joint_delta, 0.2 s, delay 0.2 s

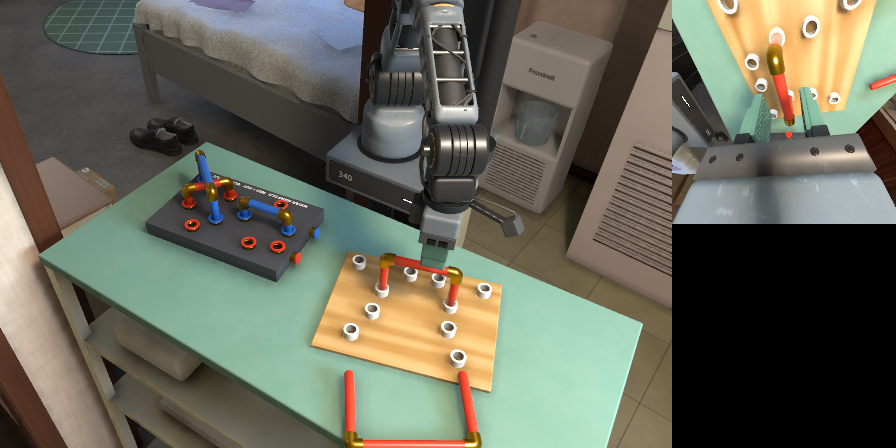R joints -35 27 88 -1 65 110, 463 285 996, 0 -1 -100, 96 27 0, 38. Torso joints 468. Base. Camera 1108 490 1623, -64 -39 -66, -54 84 3

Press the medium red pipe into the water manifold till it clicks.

R507500513501486493500 B500500500
